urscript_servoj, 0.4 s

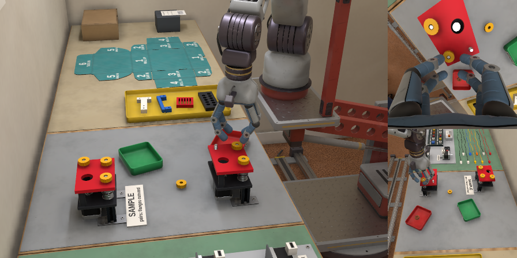R joints -58 25 104 0 52 83, 587 448 936, 0 -1 -100, 90 -43 0, 28, tips 18 -22 147, 18 22 147, -18 19 145, -18 -18 145. Torso joints 342. Camera 839 1392 1502, -14 -86 -50, -99 16 0
servoj([-1.0063, 0.4289, 1.8166, 0.0013, 0.9034, 1.4526])
rq_move(198)
set_thumb([0.018, -0.022, 0.147])
set_index([0.018, 0.022, 0.147])
set_middle([-0.018, 0.019, 0.145])
set_ring([-0.018, -0.018, 0.145])
set_torso([0.342])

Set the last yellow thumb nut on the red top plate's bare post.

servoj([-0.8978, 0.5044, 1.6793, 0.0004, 0.9675, 0.7818])
set_thumb([0.019, -0.022, 0.147])
set_index([0.018, 0.023, 0.146])
set_middle([-0.018, 0.022, 0.146])
set_ring([-0.018, -0.022, 0.147])
